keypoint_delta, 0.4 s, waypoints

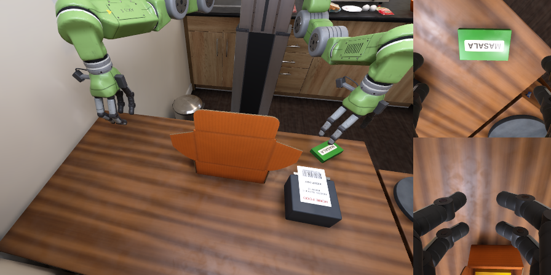R -273 400 437, -1 100 -5, 19 5 98, 30, tips 19 -23 147, 18 23 146, -18 23 147, -18 -23 146. L 404 465 414, 0 100 0, 90 0 44, 120, tips 19 68 146, 18 -68 147, -18 -68 147, -18 68 147. Base. Camera 597, -3 76 65, 100 4 0

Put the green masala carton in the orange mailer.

R598500442491492473492504481t500500500i500501500m500500500r500501500 L503569505496500497504500501t500500501i500500500m500500500r500500500 B500500500
